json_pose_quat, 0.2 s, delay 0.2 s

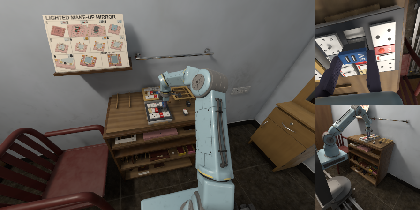R 652 -1 894, 0 0 -100, -100 -1 0, 44. Base. Head -11 40. Camera 24 169 1436, 76 -14 -64, -19 -98 0
{"arm": {"position": [0.652, -0.001, 0.894], "rotation": [0.001, 0.711, -0.703, -0.002], "gripper": 0.044}, "base": [0.000, 0.000, 0.000], "head": [-0.186, 0.694]}

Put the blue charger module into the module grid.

{"arm": {"position": [0.655, 0.006, 0.893], "rotation": [0.000, 0.711, -0.703, -0.001], "gripper": 0.035}, "head": [-0.189, 0.694]}
